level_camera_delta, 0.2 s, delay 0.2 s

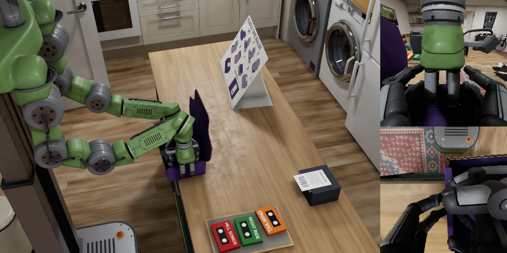R -80 1202 1106, -1 100 -1, -21 1 98, 5, tips 18 -1 144, 18 20 144, -18 21 145, -18 0 145. L -86 1145 1123, 21 16 -97, -98 0 -21, 78, tips 19 47 147, 18 -47 147, -18 -46 147, -18 49 146. Base. Camera 2112, -4 66 75, 100 5 0

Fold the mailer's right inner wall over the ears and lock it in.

R501499500500500500495t500522485i500467483m500465481r500533473 L498499504501500502499i500500500m500496500r500493500 B500500500
